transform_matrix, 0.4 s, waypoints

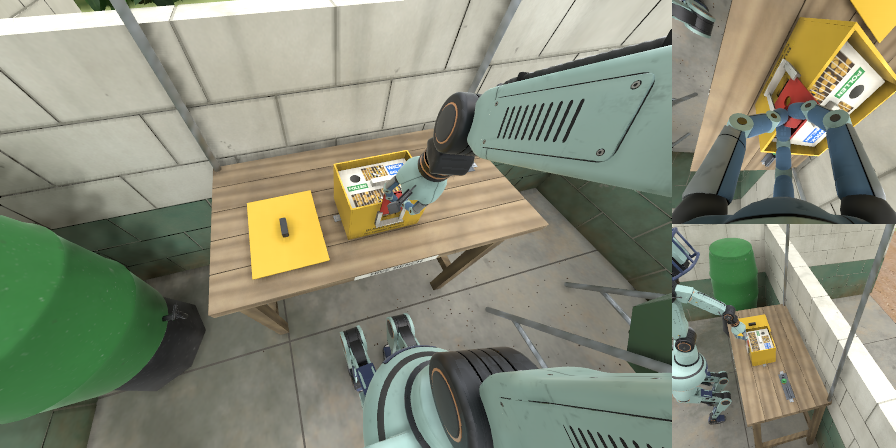R 332 -41 185, 29 2 -96, 96 2 29, 5, tips 0 -3 144, 13 7 145, -13 7 145. Base. Camera 51 193 602, 52 -14 -84, -25 -97 0
matrix: -0.025 0.957 0.289 0.332 1.000 0.021 0.018 -0.041 0.011 0.289 -0.957 0.185; gripper: 0.005; thumb: 0.000 -0.003 0.144; index: 0.013 0.007 0.145; middle: -0.013 0.007 0.145
base: 0.000 0.000 0.000

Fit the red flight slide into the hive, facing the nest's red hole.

matrix: -0.025 0.957 0.289 0.332 1.000 0.021 0.017 -0.041 0.010 0.289 -0.957 0.175; gripper: 0.009; thumb: 0.000 0.010 0.136; index: -0.014 -0.003 0.127; middle: 0.014 -0.003 0.127
